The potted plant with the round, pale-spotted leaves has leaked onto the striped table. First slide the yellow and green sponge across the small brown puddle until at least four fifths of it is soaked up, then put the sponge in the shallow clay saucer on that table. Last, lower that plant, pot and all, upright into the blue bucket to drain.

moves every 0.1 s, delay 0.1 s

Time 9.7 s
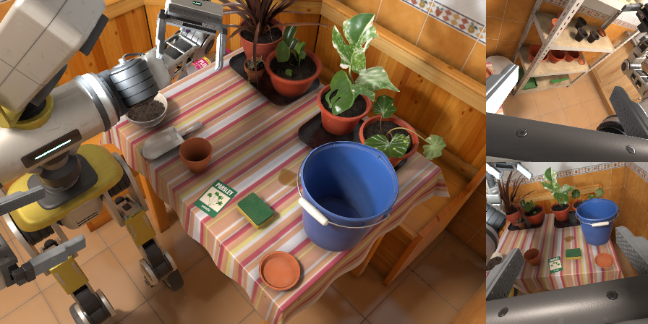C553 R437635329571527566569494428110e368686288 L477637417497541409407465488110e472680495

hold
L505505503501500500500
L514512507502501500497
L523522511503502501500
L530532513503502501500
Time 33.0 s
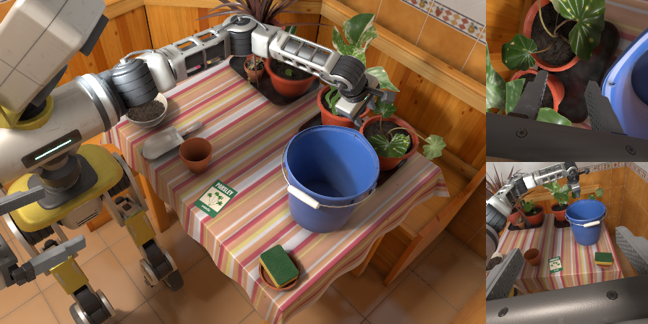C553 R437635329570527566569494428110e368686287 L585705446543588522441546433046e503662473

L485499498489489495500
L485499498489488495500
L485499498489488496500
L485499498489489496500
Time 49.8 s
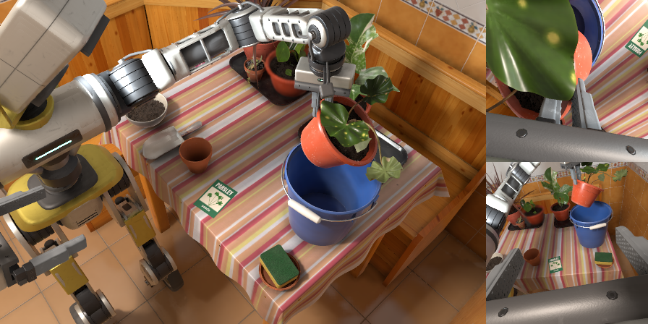C553 R437635329570527566569494428110e368686287 L546668411509600497406509533013e506649465

hold
L499507500
L500519500
L500531501
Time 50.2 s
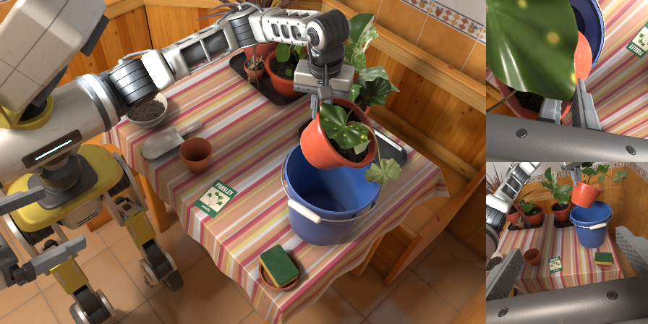C553 R437635329570527566569494428110e368686287 L546671411509600497406510533013e506650466

L500536501
L499539500
L500540500
L500540500
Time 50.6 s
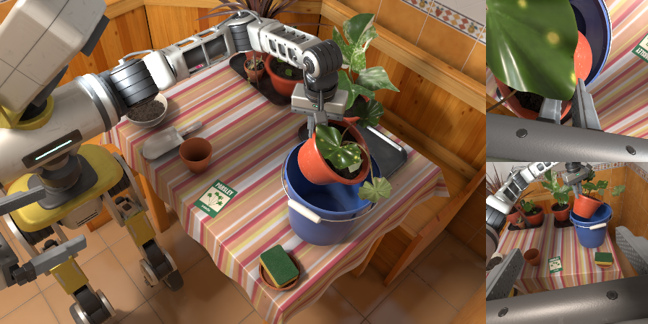C553 R437635329570527566569494428110e368686287 L547688411509600497406510533013e505656470

L500539501
L500538500
L500536500
L500533501
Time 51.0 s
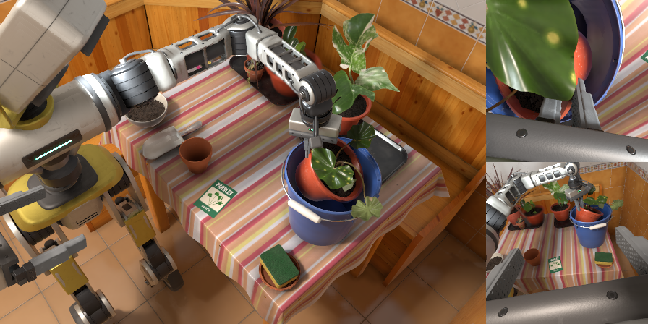C553 R437635329570527566569494428110e368686287 L547707411509600497406510533013e503661473

L501530501
L501527501500500500500
L502525501
L502521500501499501500
